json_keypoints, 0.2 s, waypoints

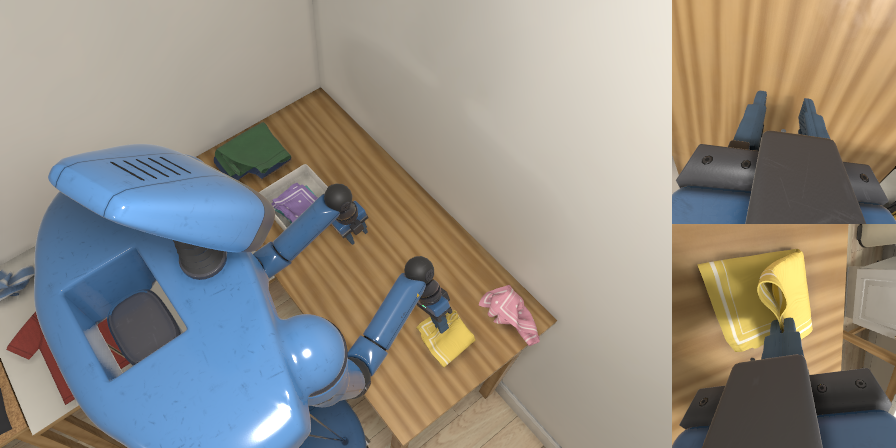R 498 -183 875, 6 -46 -89, -1 -89 46, 3. L 481 180 913, 20 -7 -98, -98 -1 -20, 40. Base. Camera -26 -515 2378, 28 44 -85, 80 -60 -5
{"right": {"points": [491.0, -127.7, 981.5, 498.3, -172.6, 869.9, 498.1, -192.8, 880.4]}, "left": {"points": [457.2, 188.9, 1030.0, 452.0, 180.0, 906.7, 510.8, 180.7, 918.9]}, "base": [0.0, 0.0, 0.000]}

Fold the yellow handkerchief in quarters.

{"right": {"points": [492.7, -100.9, 963.0, 498.0, -157.5, 856.8, 498.1, -174.3, 867.7]}, "left": {"points": [457.2, 188.9, 1030.0, 452.0, 179.9, 906.7, 510.8, 180.6, 918.8]}, "base": [0.0, -0.1, 0.000]}
